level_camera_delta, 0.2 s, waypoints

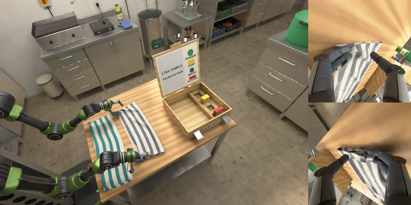R -156 916 339, 55 79 27, -82 57 -2, 50, tips 0 -34 146, 12 32 146, -12 34 146. L -372 918 730, 54 79 28, 56 -59 58, 49, tips 0 34 146, 12 -31 146, -12 -33 146. Base. Camera 952, -8 76 64, 99 11 0

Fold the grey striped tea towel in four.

R499499500500500500502t500500500i500503500m500500500 L500499500500500500503t500501500i500495501m500500500 B500500500
